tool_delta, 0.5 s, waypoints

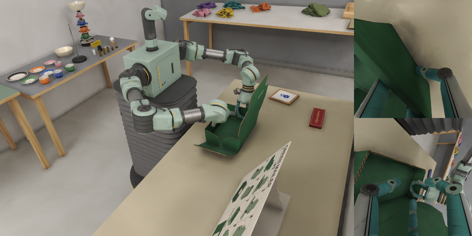R 149 734 1045, 19 61 77, 55 -71 43, 59, tips 0 -38 147, 32 19 146, -32 19 147. L 289 853 1171, -11 98 -17, 52 20 83, 4, tips 0 14 143, 5 -6 142, -5 -6 141. Base. Camera 878, -5 58 82, 100 8 0

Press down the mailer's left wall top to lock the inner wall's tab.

R509508506521496472501t500500500i500500500m500500500 L500500501497499500510t500480488i478515481m521515482 B500500500
